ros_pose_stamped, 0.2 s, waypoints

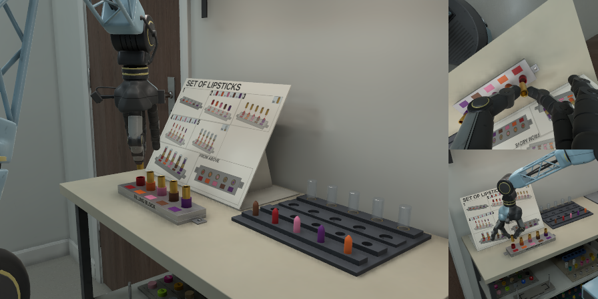R 546 365 101, 4 4 -100, 64 76 6, 9, tips 0 -16 175, 30 96 176, 0 16 177, -30 95 176. Camera -8 -517 327, 67 71 -21, 73 -69 0
pose: {position: {x: 0.5462, y: 0.3653, z: 0.1011}, orientation: {x: 0.344, y: 0.939, z: 0.027, w: 0.011}}
gripper: {position: 0.0087}
thumb: {thumb_x: 0.0000, thumb_y: -0.0161, thumb_z: 0.1745}
index: {index_x: 0.0303, index_y: 0.0963, index_z: 0.1760}
middle: {middle_x: 0.0000, middle_y: 0.0159, middle_z: 0.1772}
ring: {ring_x: -0.0303, ring_y: 0.0954, ring_z: 0.1764}

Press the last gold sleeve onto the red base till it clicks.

pose: {position: {x: 0.5469, y: 0.3677, z: 0.0949}, orientation: {x: 0.345, y: 0.938, z: 0.032, w: 0.011}}
gripper: {position: 0.0000}
thumb: {thumb_x: 0.0000, thumb_y: 0.0141, thumb_z: 0.1567}
index: {index_x: 0.0303, index_y: 0.0959, index_z: 0.1761}
middle: {middle_x: 0.0000, middle_y: -0.0319, middle_z: 0.1457}
ring: {ring_x: -0.0303, ring_y: 0.0953, ring_z: 0.1765}
